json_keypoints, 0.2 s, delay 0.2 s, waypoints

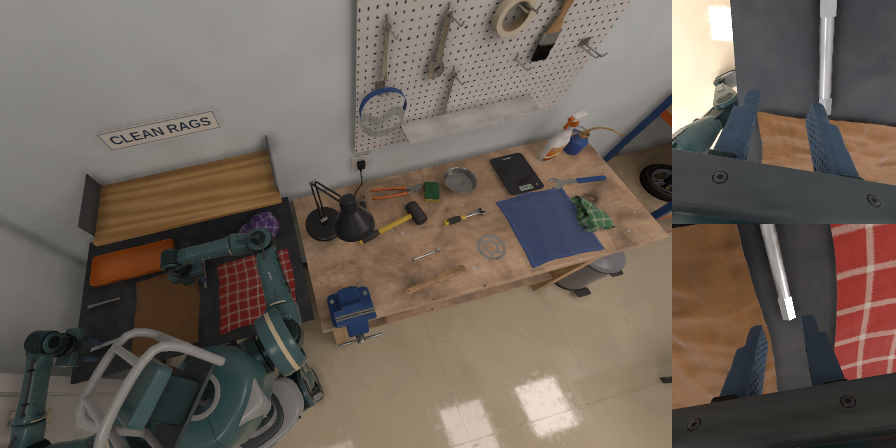R 474 -28 76, 0 1 -100, -28 -96 -1, 30. L 422 356 105, -1 1 -100, 87 -49 -1, 40. Base. Camera -163 -303 1218, 41 -23 -88, -55 -83 -4
{"right": {"points": [474.0, -29.1, 195.7, 481.0, -4.1, 75.9, 467.0, -52.0, 75.5]}, "left": {"points": [422.7, 354.4, 225.4, 447.8, 341.4, 105.0, 395.8, 370.7, 105.8]}, "base": [0.0, 0.0, 0.000]}

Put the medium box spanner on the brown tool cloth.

{"right": {"points": [504.4, -37.3, 165.7, 511.6, -12.5, 45.9, 497.5, -60.3, 45.6]}, "left": {"points": [458.0, 354.2, 175.4, 486.7, 348.5, 55.2, 429.0, 363.6, 55.6]}, "base": [-0.4, 0.1, 0.000]}
